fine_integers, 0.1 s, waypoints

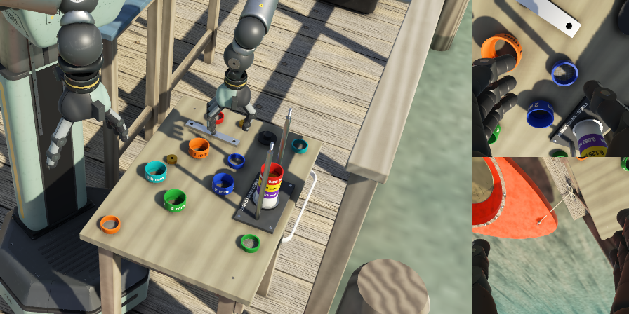R 496 -244 432, 0 0 -100, 0 100 0, 126, tips 0 -75 145, 23 74 147, 0 74 147, -23 74 147. L 383 287 114, 0 1 -100, 67 75 1, 71, tips 0 45 145, 23 -43 146, 0 -44 146, -23 -43 146. Base. Camera 1297 -751 1334, -46 55 -70, 69 72 11
49640,-24396,43246,-7,-31400,0,12610,0,-7531,14509,2303,7364,14674,0,7364,14673,-2303,7365,14673,38321,28689,11439,11202,29343,99,7069,0,4479,14525,2303,-4281,14632,0,-4360,14620,-2303,-4323,14636,0,0,0

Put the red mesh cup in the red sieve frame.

49651,-24438,43260,-4,-31413,0,12610,0,-7528,14510,2303,7360,14675,0,7360,14675,-2303,7360,14675,32386,32337,8955,11097,29363,116,7151,0,4422,14523,2303,-4382,14628,0,-4369,14612,-2303,-4359,14638,-8,-13,-2
